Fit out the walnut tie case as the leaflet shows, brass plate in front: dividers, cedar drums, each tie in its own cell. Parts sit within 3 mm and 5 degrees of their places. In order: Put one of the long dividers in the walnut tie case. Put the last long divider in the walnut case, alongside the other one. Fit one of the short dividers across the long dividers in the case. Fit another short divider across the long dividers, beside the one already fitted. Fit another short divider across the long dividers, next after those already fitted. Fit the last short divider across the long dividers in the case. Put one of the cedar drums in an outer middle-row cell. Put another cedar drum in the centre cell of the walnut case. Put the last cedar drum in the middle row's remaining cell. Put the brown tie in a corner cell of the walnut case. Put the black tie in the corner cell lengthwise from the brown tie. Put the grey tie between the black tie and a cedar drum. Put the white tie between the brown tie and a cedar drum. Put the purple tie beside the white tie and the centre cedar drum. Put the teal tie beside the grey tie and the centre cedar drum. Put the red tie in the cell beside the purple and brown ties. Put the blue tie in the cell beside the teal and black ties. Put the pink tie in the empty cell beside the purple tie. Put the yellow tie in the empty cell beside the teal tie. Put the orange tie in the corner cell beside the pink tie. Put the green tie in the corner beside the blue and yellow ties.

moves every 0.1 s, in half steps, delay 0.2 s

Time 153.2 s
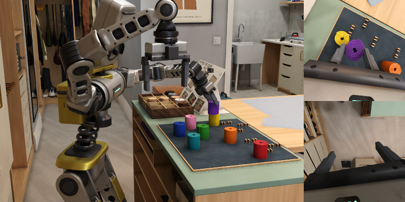C514 R512555508500600500591500542110e448534513 L576615698550583526546499411048e502583741

L441500594501478501500
L439500593501478501500
L439500596500478500500
L439500596500478500500
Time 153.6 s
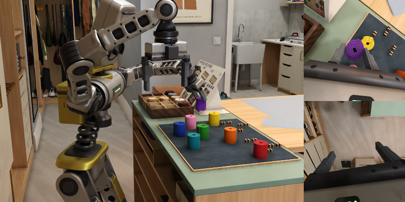C514 R512555508500600500591500542110e448534513 L563615719545583534560500420048e484581750

L438500595500476500500
L439498593500476500500
L439500593500478500500
L439500596501478501500e423492499
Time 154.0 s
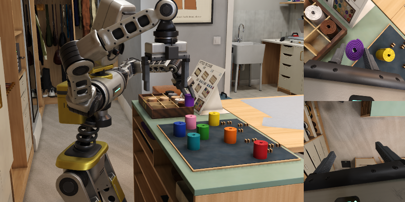C514 R512555508500600500591500542110e448534513 L550615739539583541573499432048e465577754

L439500596501478501500e430496494
L439500593500478500500e436498491
L441500592500476500500e440492490
L445500587500478500500e451492489
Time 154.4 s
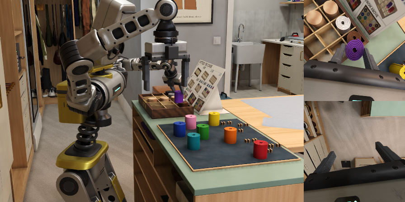C514 R512555508500600500591500542110e448534513 L537615760531583546583500444048e449576753

L453502571501482501500e460498491
L466504550500488500500
L483502525500494500500
hold
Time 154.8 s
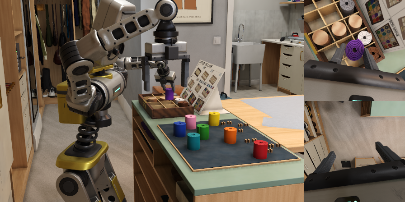C514 R512555508500600500591500542110e448534513 L526615776524583550590500457048e440575751

L500500500
hold
L500504500
L503522503
L504546504
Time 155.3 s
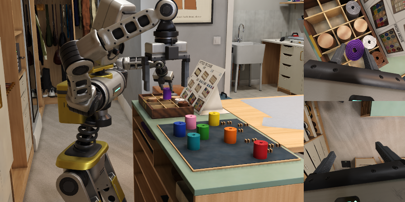C514 R512555508500600500591500542110e448534513 L525616778523583551591500458048e440575751

L504562504
L501566501
L500556500
L499538499
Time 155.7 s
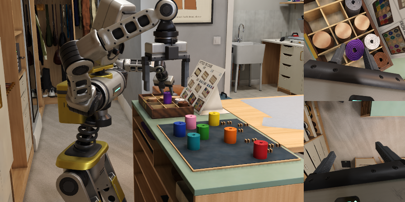C514 R512555508500600500591500542110e448534513 L526626779523583551591500458048e441575751

L499520499
L500508500500500500519
L500504500
hold
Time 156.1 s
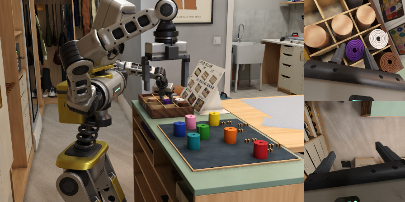C514 R512555508500600500591500542110e448534513 L526633779523583551591500458048e442575751

hold
hold
hold
L501472499e490506499
L501446490500502500503
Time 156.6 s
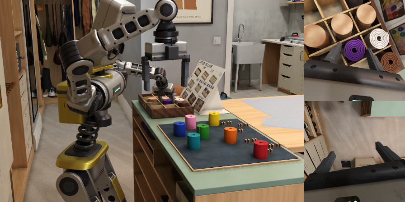C514 R512555508500600500591500542110e448534513 L526634779523583551591500458067e442575751

L507450453496510502500
L514472414493516505500
L519488391493520505500
L520498384493522505500e529508507
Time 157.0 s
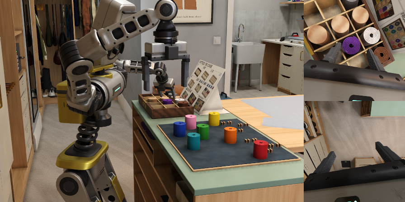C514 R512555508500600500591500542110e448534513 L527625769525585547588500453070e441575751

L518500383492524506500
L518500383492524506500
L517502381492522506500
L517504381492522506500
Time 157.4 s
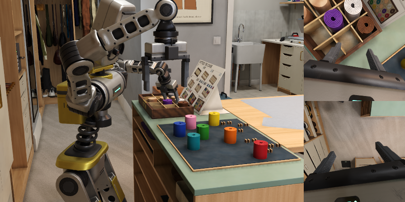C514 R512555508500600500591500542110e448534513 L531624745529588538579500438070e449576753

L518502383492522506500
L517502384492522506500
L517502384493524507500
L517500384493524507500
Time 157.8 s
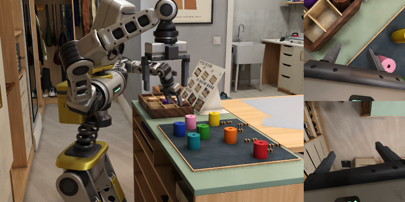C514 R512555508500600500591500542110e448534513 L535624719531591528568500427070e465578754

L517500381493522507500
L517502381493522507500e619512461
L515502383493524507500e614506449
L517500384496524507500e610504442
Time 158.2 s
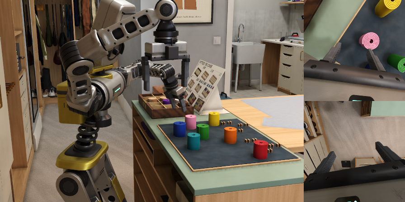C514 R512555508500600500591500542110e448534513 L538625694530594519554500416070e490582748

L517500384496522507500
L517500384495522509500
L514502384495522509500
L514500384496524507500
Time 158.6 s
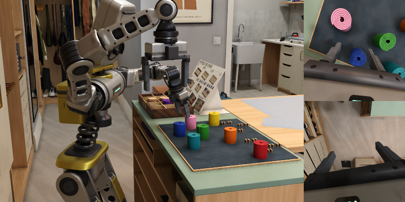C514 R512555508500600500591500542110e448534513 L541625669527596512540500408070e513583733

L515500383496524507500
L515500383496522507500
L514500384498522509500
L514500390498522509500
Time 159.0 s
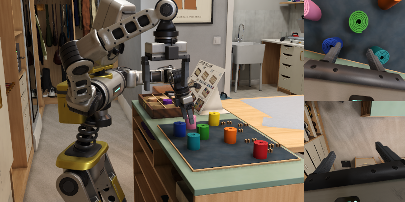C514 R512555508500600500591500542110e448534513 L545625644522597506524500403070e528584712

L511502411498518506500
L507504437497512503500
L505504467499506501500
L504502490497504500500
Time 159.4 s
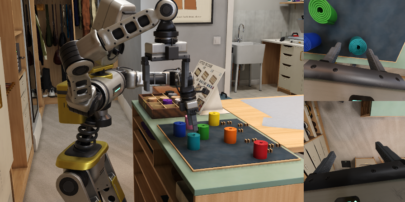C514 R512555508500600500591500542110e448534513 L547625625517598503511501401070e534584695

hold
hold
L497520503
L493542505500500500497
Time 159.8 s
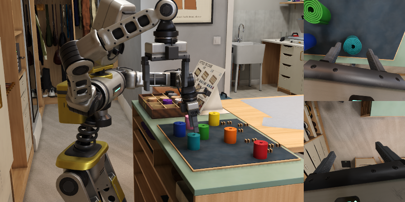C514 R512555508500600500591500542110e448534513 L547625624517598501509500400070e534585694

L496548504
L499540501500500500497e498512506
L500524500
L500508500500500500497
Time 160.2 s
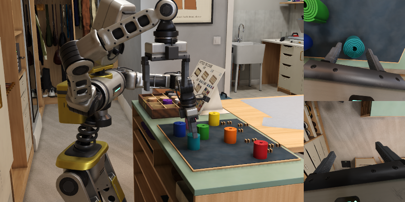C514 R512555508500600500591500542110e448534513 L546634624517598501509500400064e533588696

hold
L500498500500500500497
hold
L500500500500500500497
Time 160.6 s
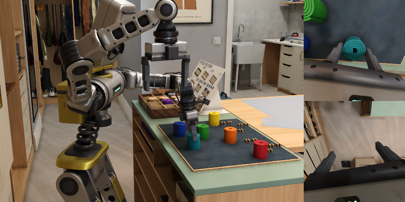C514 R512555508500600500591500542110e448534513 L546635624517598501509500400058e533589696

hold
hold
L500500500500500500497
L500496500
L500474500
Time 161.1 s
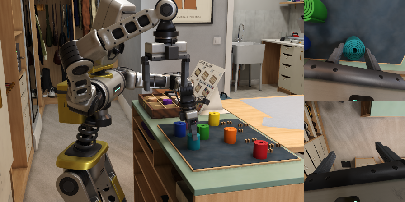C514 R512555508500600500591500542110e448534513 L546635624517598501509500400055e533589696

L499446504500500500497
L496422520500498500500e500448516
L493414542500494500500e492434533
L489434573500490500497e481462561
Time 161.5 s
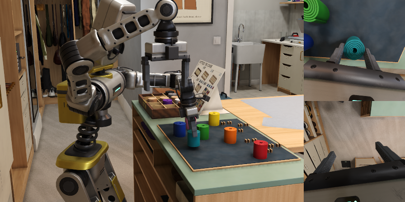C514 R512555508500600500591500542110e448534513 L546628625517598501509500400053e534583697

L485466599500488500500e469496587
L483490610500486500500e457508600
L483498613501484501500
L481500612501484501497
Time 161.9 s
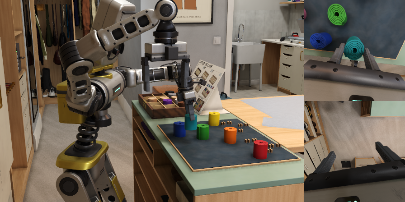C514 R512555508500600500591500542110e448534513 L544616642518598502516499401051e527578714

L481502612501484501500
L483502613501486501500
L483500613501486501500
L481500612500484500500
